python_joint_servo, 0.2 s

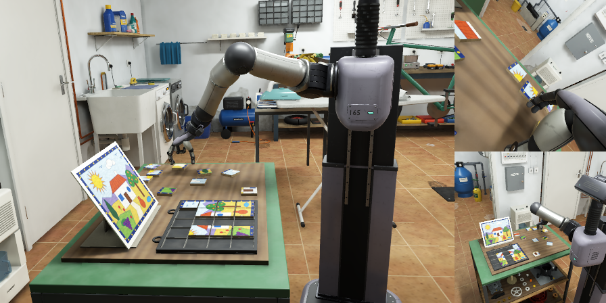R joints 115 33 -69 111 -51 39 90, 150 -603 865, 0 3 -100, 13 -99 -3, 63, tips 13 1 105, 20 77 105, 5 77 105, -8 34 55. Torso joints 770. Base. Camera 1337 -6 1266, -91 -32 -27, -33 94 -4
arm.servo_j([2.009, 0.583, -1.202, 1.938, -0.898, 0.680, 1.567])
arm.gripper.move(0.063)
arm.move_thumb(0.013, 0.001, 0.105)
arm.move_index(0.020, 0.077, 0.105)
arm.move_middle(0.005, 0.077, 0.105)
arm.move_ring(-0.008, 0.034, 0.055)
torso.move(0.770)
base.move(0.000, 0.000, 0.000)

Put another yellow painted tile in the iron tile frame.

arm.servo_j([1.975, 0.776, -1.245, 1.799, -0.916, 0.734, 1.550])
arm.gripper.move(0.064)
